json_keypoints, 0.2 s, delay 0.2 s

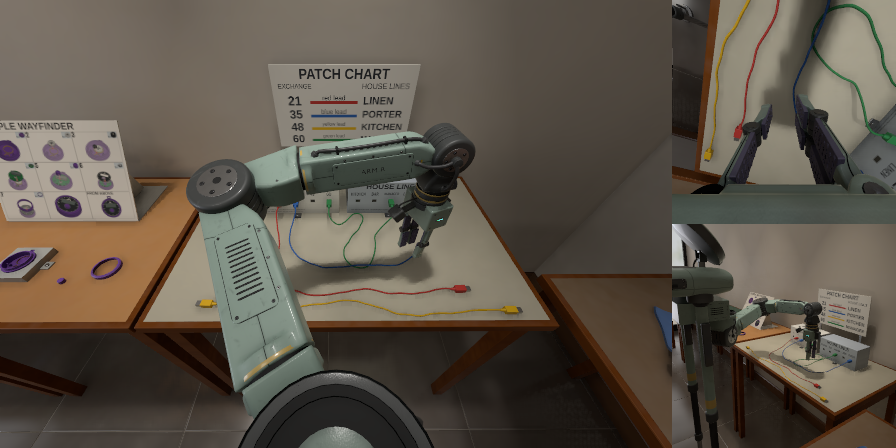R 619 -183 105, 0 1 -100, 92 38 1, 30. Base. Head 0 45. Camera 238 0 551, 71 0 -70, 0 -100 0
{"arm": {"points": [618.5, -183.3, 224.7, 595.9, -192.3, 104.5, 642.1, -173.2, 104.8]}, "base": [0.0, 0.0, 0.000], "head": [0.001, 0.779]}

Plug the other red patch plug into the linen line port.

{"arm": {"points": [572.6, -272.0, 204.6, 547.5, -274.9, 84.6, 597.2, -269.9, 84.5]}}
